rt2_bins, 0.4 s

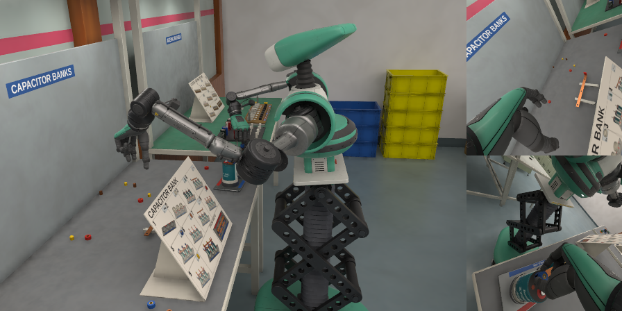R 308 -337 139, 1 0 -100, -55 83 0, 7, tips 18 32 124, 16 61 126, 6 45 70, -10 42 62, -21 41 56. L 518 418 345, 0 0 -100, -76 65 -1, 73, tips 15 -3 125, 24 -91 126, 6 -91 126, -10 -40 66, -21 -39 59. Base. Camera 58 1493 784, 15 -92 -36, -99 -15 -3

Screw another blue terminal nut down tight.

0 128 128 128 128 128 128 231 116 131 128 139 125 128 128 128 128 128 128 128 128 128 128 128 128 128 128 128 128 62 128 128 128 128 128 128 128 128 128 128 128 128 128 128 128 128 128 128
